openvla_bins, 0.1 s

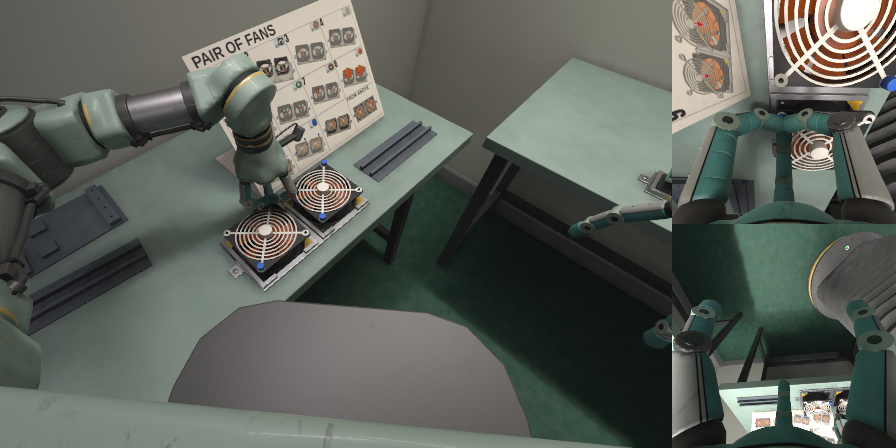R 377 60 383, 0 58 82, -99 13 -9, 142, tips 0 -82 147, 71 41 147, -71 41 147. L -130 -47 630, 0 57 82, 97 20 -14, 0, tips 0 6 132, 6 -4 131, -6 -3 131. Base. Camera 542, 0 -58 -82

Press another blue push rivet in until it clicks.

128 128 128 128 128 128 255 128 128 128 128 128 128 128 128 128 128 140 118 128 128 128 5 128 128 128 129 128 128 127 127 128 128 128 128
